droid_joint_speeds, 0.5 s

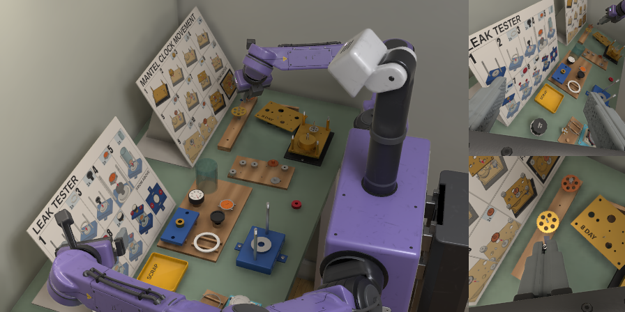R joints 75 98 100 109 35 89 47, 453 -586 154, 28 -42 -86, -83 -55 0, 3. L joints 145 50 29 91 22 -66 124, 564 193 343, 19 -85 -50, -94 -30 16, 94. Torso joints 787. Base. Camera 51 1129 1461, 19 -73 -66, -97 -24 0

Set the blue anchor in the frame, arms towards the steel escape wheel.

[0.02, 0.86, -0.13, 0.56, 0.24, -0.34, -0.05, 1.00, 0.00, 0.00, 0.00, -0.01, 0.00, -0.01, 0.00, 0.00, -0.002, 0.000, 0.000, 0.000]
